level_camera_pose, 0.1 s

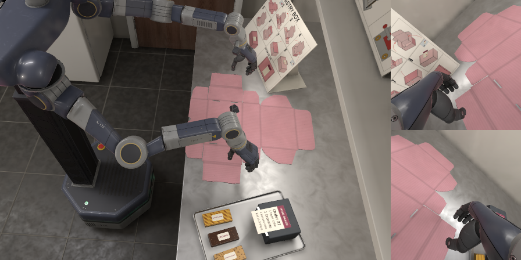R 182 1036 565, -24 97 2, 97 24 -9, 50, tips 15 14 125, 21 79 126, 4 79 125, -12 80 122, -27 82 110. L 224 1037 1013, -24 97 2, -97 -24 9, 50, tips 15 -14 124, 21 -79 125, 4 -79 125, -12 -80 122, -28 -82 109. Base. Camera 1130, 2 83 56, 100 -2 0
R545759391476597502597524491050t500500500i500500500m500500500r500500500l500500500 L556759503476597502403476509050t500500500i500500500m500500500r500500500l500500500 B500500500

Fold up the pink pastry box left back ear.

R547768391476597502597524491050 L558768503476597502403476509050i500499500
